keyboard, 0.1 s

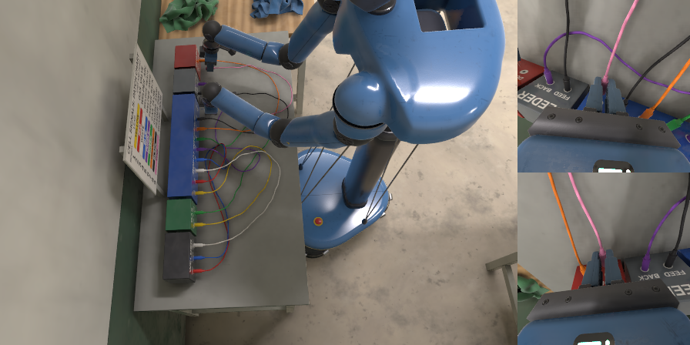R -298 1440 1089, -20 98 -1, 3 0 -100, 12. L -291 1442 885, -21 93 29, 3 30 -95, 12. Base. Camera 2343, -6 92 38, 100 6 0

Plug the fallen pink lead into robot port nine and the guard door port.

R> x11 L> x12
